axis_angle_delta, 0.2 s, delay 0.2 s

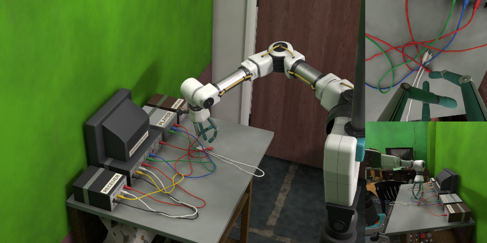R 606 -264 65, -10 -26 -96, -33 -90 28, 40, tips 0 53 154, 11 7 200, -12 6 200. Base. Camera -83 1517 1454, 34 -76 -56, -92 -40 -1

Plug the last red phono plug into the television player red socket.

position: 0.6 -0.2 -3.6; rotation: -0.79 0.30 -0.54 10.2; gripper: 4.0; index: 0.1 0.1 0.0; middle: 0.0 0.0 0.0
base: 0.0 0.0 0.0
